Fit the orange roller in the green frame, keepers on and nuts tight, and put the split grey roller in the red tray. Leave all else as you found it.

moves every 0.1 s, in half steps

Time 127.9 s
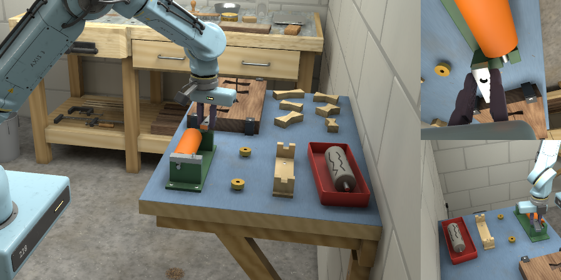C525 R501625539500600500403500525019e444537493

R501500491501394498500
R501500491501394498500
R503500492500398500500
R504500493500396500500
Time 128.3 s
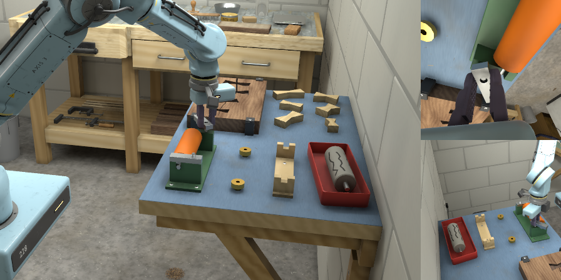C525 R501625537501600500410501457019e447539487

R506498494500396500500e520518470
R506498494500402500500
R507502497500420500500
R506502499500438500500
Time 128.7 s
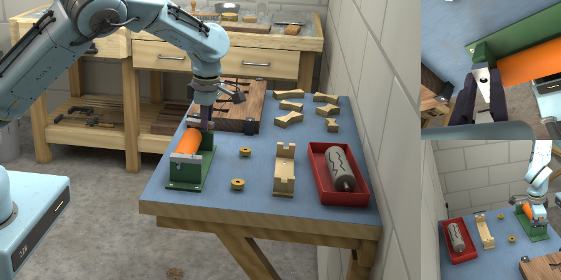C525 R502625536500600500470500405019e450543482

R503506499500468500500
R500510500
R500514500
R500514500500500500500
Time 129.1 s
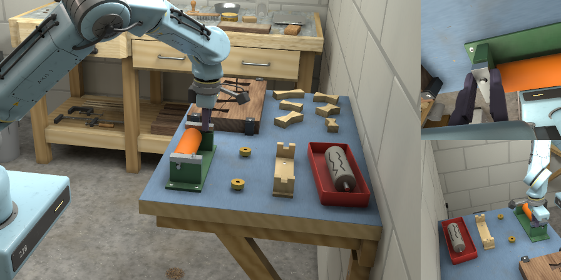C525 R503627536500600500483500401019e452544481

hold
hold
hold
R500500500500500500512
